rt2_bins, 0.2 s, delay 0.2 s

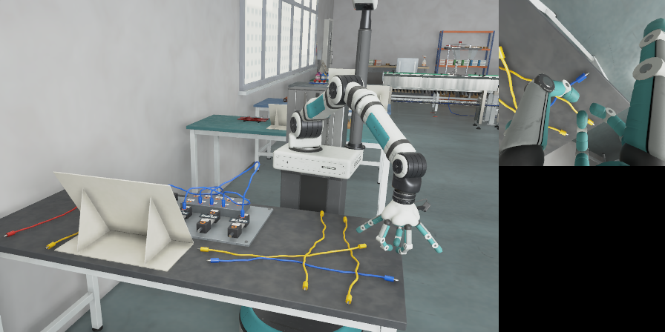R 574 443 927, 1 -4 -100, 100 -4 1, 26, tips 0 -21 132, 113 -36 129, 12 17 133, -12 17 132, -113 -37 129. Base. Camera 1741 521 1499, -87 -40 -29, -43 91 1

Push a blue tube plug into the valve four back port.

0 128 128 121 127 129 128 213 128 128 128 128 128 128 128 128 128 128 128 128 128 128 128 128 128 128
